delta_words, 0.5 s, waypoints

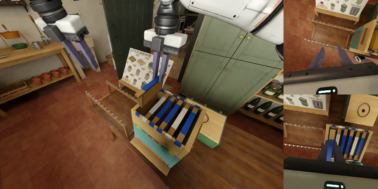R 70 229 341, 0 100 1, 77 1 -64, 19. L -224 189 376, 8 97 24, 95 -1 -31, 50. Base. Camera 649, 0 69 72, 100 0 0

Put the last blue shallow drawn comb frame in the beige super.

R right 5 down 10 near 2 tipaway 0 close 19 L left 26 down 95 away 9 tipnear 11 ccw 13 tipleft 3
